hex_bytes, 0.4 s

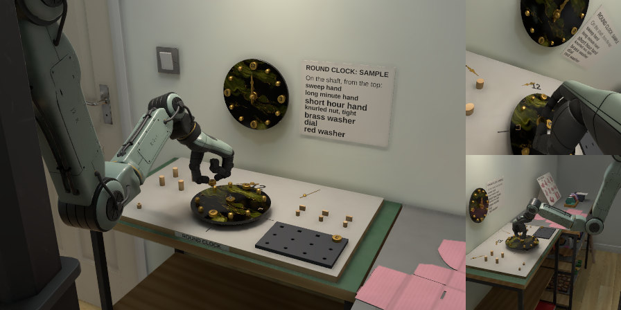R -65 575 1222, 0 100 0, 89 0 45, 7, tips 22 36 130, 24 70 131, 8 54 76, -13 51 68. Base. Camera 1517, -1 38 93, 100 2 0

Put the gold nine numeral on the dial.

9747358F28027F7ABDFFF800800800800800800800800800800800800800800800
